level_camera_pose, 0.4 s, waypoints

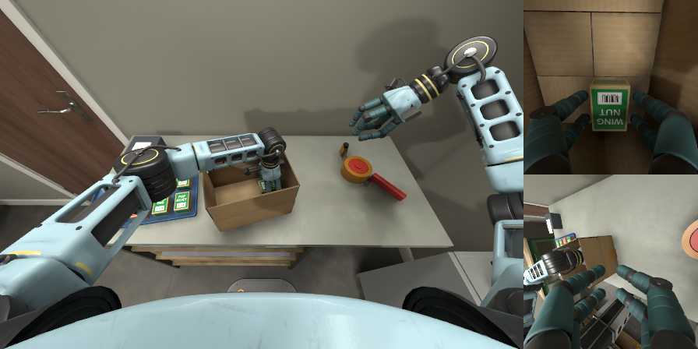R 272 332 383, -62 79 1, 79 62 0, 14, tips 19 -15 131, 19 15 131, -19 15 131, -19 -15 131. L 26 576 356, 0 100 0, -27 0 96, 59, tips 19 37 131, 19 -38 131, -19 -38 131, -19 37 131. Base. Head 0 55. Camera 615, 0 82 57, 100 0 0
R568583346438579501579562500014t500500500i500500500m500500500r500500500 L507644339500600500473500596059t500500500i500500500m500500500r500500500 B500500500 E500500

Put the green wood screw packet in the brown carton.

R568583346438579501579562499014 L504603338500600500470500596058t500501500i500501500m500501500r500501500
